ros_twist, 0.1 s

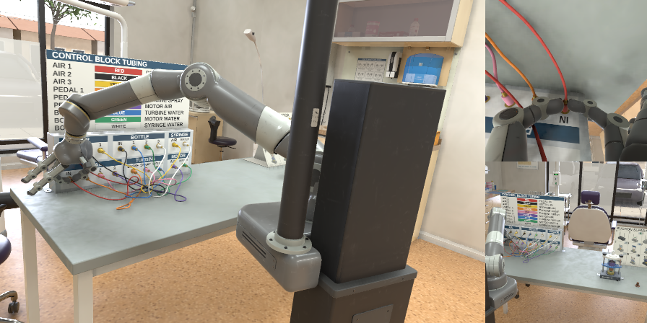R 674 545 888, 41 9 -91, -34 94 -6, 5, tips 0 -16 157, 30 127 155, 0 12 161, -30 126 156. Base. Camera -574 539 1283, 87 -44 -24, -43 -90 10

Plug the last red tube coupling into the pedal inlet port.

twist: {linear: {x: 0.000, y: 0.000, z: 0.000}, angular: {x: 0.00, y: 0.00, z: 0.00}}
gripper: {position: 0.000}
thumb: {thumb_x: 0.000, thumb_y: -0.219, thumb_z: 0.104}
index: {index_x: 0.000, index_y: -0.017, index_z: 0.017}
middle: {middle_x: 0.000, middle_y: 0.354, middle_z: 0.174}
ring: {ring_x: 0.000, ring_y: -0.012, ring_z: 0.012}
cmd_vel: {linear: {x: 0.000, y: 0.000}, angular: {z: 0.00}}
